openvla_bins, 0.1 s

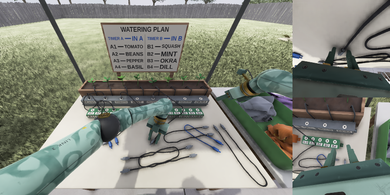R 425 2 549, -16 30 94, 94 -24 24, 34. L 40 241 558, -25 93 27, 87 33 -35, 34. Base. Head 0 43. Camera 573, 0 -73 -68

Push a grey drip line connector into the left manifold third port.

128 128 128 128 128 128 78 128 128 129 128 128 128 0 128 128 128 128 128
